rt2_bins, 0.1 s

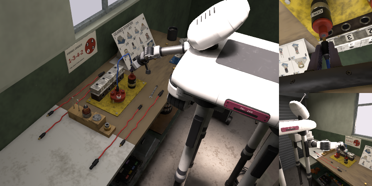R 674 -298 151, 56 -10 -83, 18 98 0, 16. Base. Camera 30 824 1145, 34 -65 -68, -87 -49 4

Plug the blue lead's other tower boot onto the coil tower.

0 128 128 126 128 128 128 255 128 128 128
